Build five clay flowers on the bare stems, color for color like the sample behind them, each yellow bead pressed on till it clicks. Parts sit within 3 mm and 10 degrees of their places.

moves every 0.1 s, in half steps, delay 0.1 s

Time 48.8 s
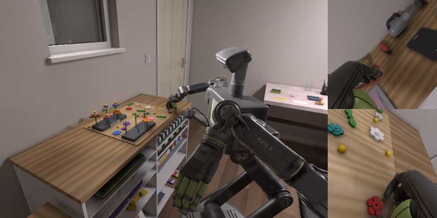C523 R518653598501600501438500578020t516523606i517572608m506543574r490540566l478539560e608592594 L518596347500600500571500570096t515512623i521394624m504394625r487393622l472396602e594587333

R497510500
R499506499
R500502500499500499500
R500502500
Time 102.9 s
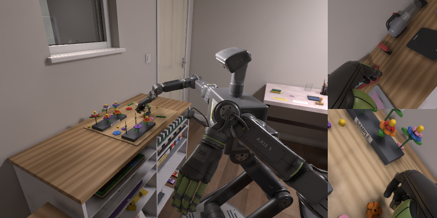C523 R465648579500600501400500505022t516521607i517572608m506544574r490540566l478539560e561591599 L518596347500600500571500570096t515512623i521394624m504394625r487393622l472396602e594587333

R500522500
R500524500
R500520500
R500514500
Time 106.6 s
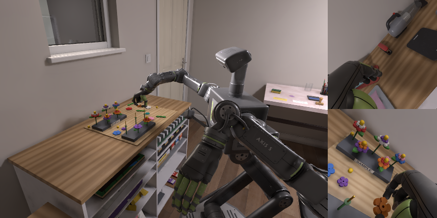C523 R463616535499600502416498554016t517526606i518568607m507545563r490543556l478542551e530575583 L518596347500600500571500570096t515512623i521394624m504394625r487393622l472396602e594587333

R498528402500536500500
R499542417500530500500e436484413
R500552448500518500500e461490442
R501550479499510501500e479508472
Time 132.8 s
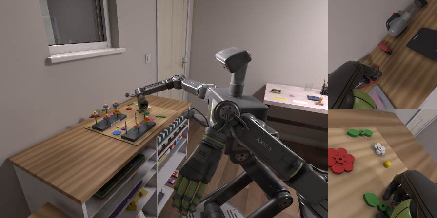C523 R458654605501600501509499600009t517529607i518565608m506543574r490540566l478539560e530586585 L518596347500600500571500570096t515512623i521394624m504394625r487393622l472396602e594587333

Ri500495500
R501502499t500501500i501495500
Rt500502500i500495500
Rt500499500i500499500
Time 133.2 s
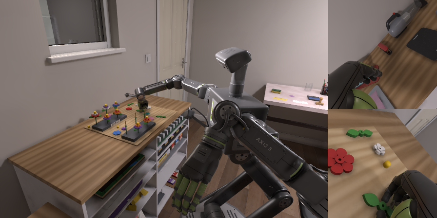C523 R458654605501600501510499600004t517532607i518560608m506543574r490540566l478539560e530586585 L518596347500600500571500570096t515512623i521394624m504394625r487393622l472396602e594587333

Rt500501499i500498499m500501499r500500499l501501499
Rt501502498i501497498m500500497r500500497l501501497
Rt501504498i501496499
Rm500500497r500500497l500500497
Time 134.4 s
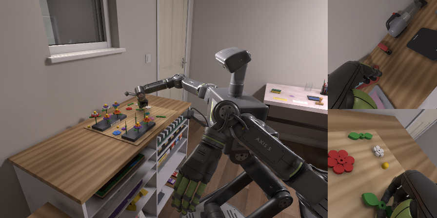C523 R458648601501600501503499600003t518534606i518558608m506544565r490541558l478541553e531584586 L518596347500600500571500570096t515512623i521394624m504394625r487393622l472396602e594587333

R500442424500468500500m500500502r500500501e516472507
R501444414500464500500r500500502
R501448414501462499500
R500452412501462499500
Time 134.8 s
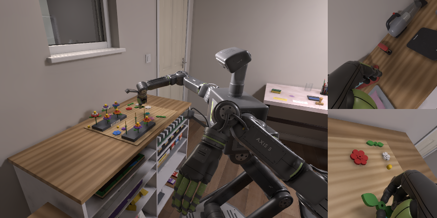C523 R458638586500600502482498598003t518533607i519559608m506544567r490541560l479541554e534580587 L518596347500600500571500570096t515512623i521394624m504394625r487393622l472396602e594587333

R500454412500462500500
R500458412500462500500e496478493
R501460411500462500500
R501462411501462501500
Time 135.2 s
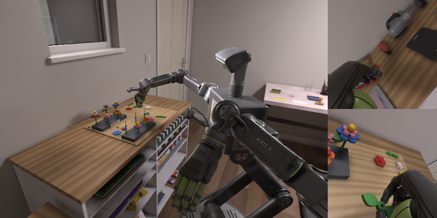C523 R458629567500600503455497589003t518533607i519559608m506544567r490542560l479541554e533577586 L518596347500600500571500570096t515512623i521394624m504394625r487393622l472396602e594587333

R501464414500462500500
R501466414500464500500
R501470414500464500500e482478481
R500474415500464500500e481474477
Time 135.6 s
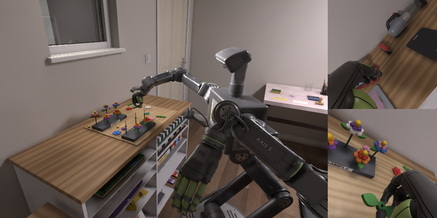C523 R458621548499600504432496573003t518533607i519559608m506544567r490542560l479541554e530573583 L518596347500600500571500570096t515512623i521394624m504394625r487393622l472396602e594587333

R502480419500464500500
R501492432499470501500
R501502449499476501500
R502512469500486500500
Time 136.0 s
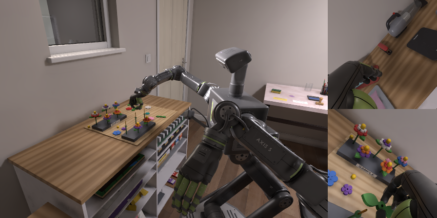C523 R457619530498600504415496553003t518533607i519559608m506544567r490542560l479541554e526569578 L518596346500600500571500570096t515512623i521394624m504394625r487393622l472396602e594587333

R501514487500494500500
R501510499
hold
hold
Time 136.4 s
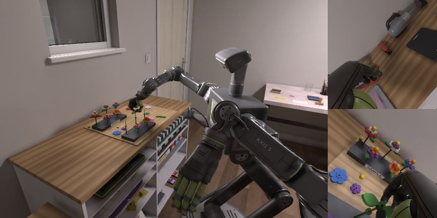C523 R458621528498600504414496551003t518533607i519559608m506544567r490542560l479541554e525570577 L518596346500600500571500570096t515512623i521394624m504394625r487393622l472396602e594587333

R501498501
hold
hold
hold
R500498503
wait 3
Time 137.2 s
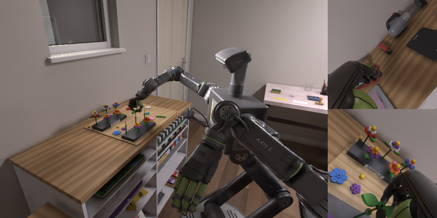C523 R457621529498600504414496551003t518533607i519559608m506544567r490542560l479541554e525570578 L518596346500600500571500570096t515512623i521394624m504394625r487393622l472396602e594587333

R502500504
R502502504
R503504503
R501504501
R501506501
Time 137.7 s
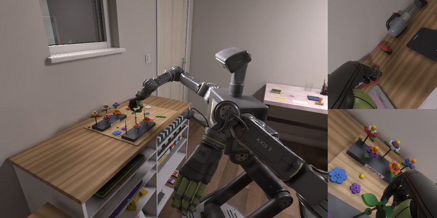C523 R457622529497600504414496551003t518533607i519559608m506544567r490542560l479541554e525571578 L518596346500600500571500570096t515512623i521394624m504394625r487393622l472396602e594587333

R501508501
hold
hold
hold
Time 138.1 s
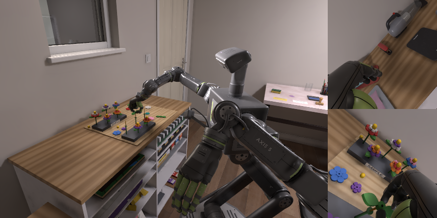C523 R457623529498600504414496551003t518533607i519559608m506544567r490542560l479541554e525571578 L518596346500600500571500570096t515512623i521394624m504394625r487393622l472396602e594587333

R501506501t501503498i500496498
R501514501t501504498m500500499r500500499l500500499
R501520501i500495498m500500498r500501498
R501520501l500500498
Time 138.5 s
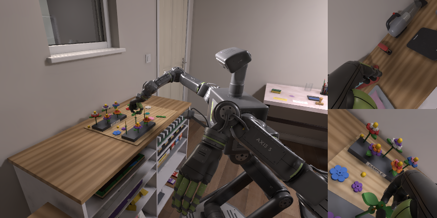C523 R457626529497600504414496551003t518533606i518558608m506544566r490542559l478541554e524572578 L518596346500600500571500570096t515512623i521394624m504394625r487393622l472396602e594587333

R501520501m500501498r500501498
R501518501l500501499
R501514501
R501510501t500503499i501497499
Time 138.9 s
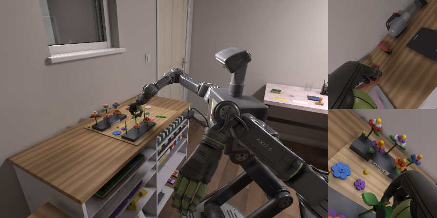C523 R457630529497600504414496551003t518533606i518558608m506545564r490543557l478541552e524574578 L518596346500600500571500570096t515512623i521394624m504394625r487393622l472396602e594587333

Rt500501500i500499500l500499500
Rt500499500i500501500
Rt500497500i499503500
Rt500495499i499505499
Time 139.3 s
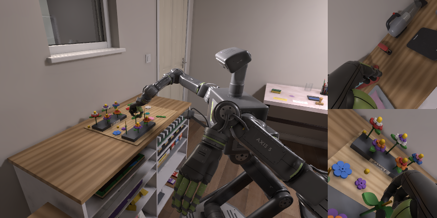C523 R457631529497600504414496551006t518532607i518560608m506545564r490543557l478541552e524574578 L518596346500600500571500570096t515512623i521394624m504394625r487393622l472396602e594587333

Rt499495500i499506499m500499505r500500503l501499502
Rt499498500m500500506r500498506l501499505
Ri500502500m500500506
Rt500501500m500499505r500500503l500500503
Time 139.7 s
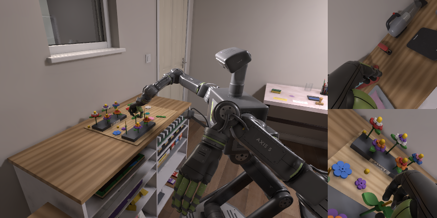C523 R457631529497600504414496551012t518528606i517566607m506545570r490541562l479539556e524574578 L518596346500600500571500570096t515512623i521394624m504394625r487393622l472396602e594587333

Rm500499504r500500502l500499502
Rm500500502r500500502l500500502
Rm500500501
Rr500499501l501500501
Rr500499501
R501490501e503490500
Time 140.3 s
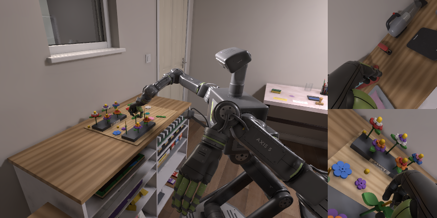C523 R457631529497600504414496551011t518528606i518566607m506543574r490541565l478539559e524574578 L518596346500600500571500570096t515512623i521394624m504394625r487393622l472396602e594587333

R503478503t499494500i499506500
R503464511t498487502i498512500
R505454527499504499500
R509458558499510499500t499494500
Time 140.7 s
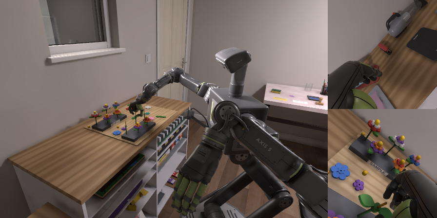C523 R457625530498600504414496551024t516519608i516574608m506543574r490540566l479539559e526572579 L518596346500600500571500570096t515512623i521394624m504394625r487393622l472396602e594587333

R513468583500512500500
R514486599500514500500e555512544
R515498604499516499500
R516508606499518499500
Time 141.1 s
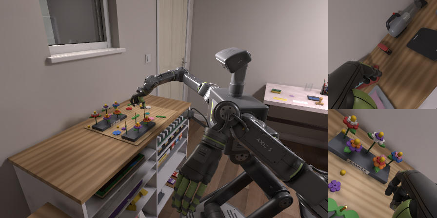C523 R460620545498600503419497558029t516516607i516578608m506543574r490540566l479539559e534573586 L518596346500600500571500570096t515512623i521394624m504394625r487393622l472396602e594587333

R515514604500518500500
R515518601500516500500
R515522601500516500500
R515526601500516500500
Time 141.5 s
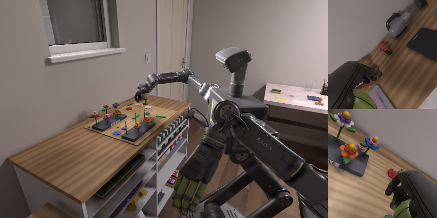C523 R463624570499600502427498569029t516516607i516578608m506543574r490540566l479539559e548581594 L518596347500600500571500570096t515512623i521394624m504394625r487393622l472396602e594587333

R515530601500516500500
R516532600500516500500
R514534599500516500500
R514536596500516500500
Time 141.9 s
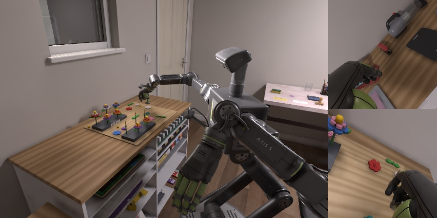C523 R466630589500600502435499576029t516516607i516578608m506543574r490540566l479539559e554586597 L518596347500600500571500570096t515512623i521394624m504394625r487393622l472396602e594587333

R513538594500516500500
R513542592500514500500
R513544586500514500500
R511542570500512500500
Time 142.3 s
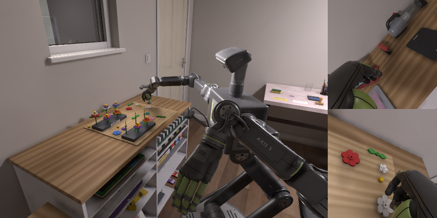C523 R469638610501600501444500583029t516516607i516578608m506543574r490540566l479539559e559589598 L518596347500600500571500570096t515512623i521394624m504394625r487393622l472396602e594587333

R507538551500508500500
R505530530
R502520513500502500500
hold
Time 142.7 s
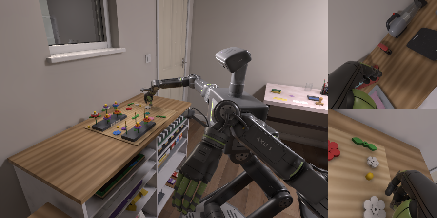C523 R471647621501600500449500586029t516516607i516578608m506543574r490540566l479539559e560590598 L518596347500600500571500570096t515512623i521394624m504394625r487393622l472396602e594587333

hold
R500498497
hold
hold
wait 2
